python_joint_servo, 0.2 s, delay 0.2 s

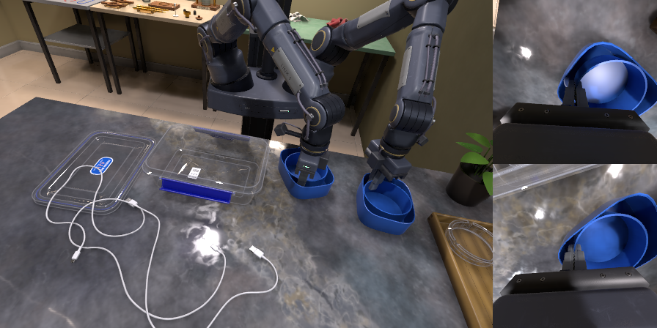R joints -30 68 -5 64 -15 59 -32, 545 68 39, 0 0 -100, -94 35 0, 1. L joints 13 45 9 86 -34 51 -61, 532 274 35, 0 0 -100, 97 25 0, 2. Torso joints 448. Base. Camera 1062 -130 560, -74 6 -67, 0 100 8
right.servo_j([-0.530, 1.184, -0.083, 1.111, -0.266, 1.031, -0.565])
right.gripper.move(0.001)
left.servo_j([0.235, 0.791, 0.152, 1.502, -0.598, 0.899, -1.062])
left.gripper.move(0.002)
torso.move(0.448)
base.move(0.000, 0.000, 0.000)

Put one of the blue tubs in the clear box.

right.servo_j([-0.533, 1.189, -0.092, 1.114, -0.257, 1.023, -0.569])
right.gripper.move(0.000)
left.servo_j([0.240, 0.799, 0.156, 1.502, -0.606, 0.893, -1.060])
left.gripper.move(0.000)
torso.move(0.472)
base.move(0.000, 0.000, 0.001)
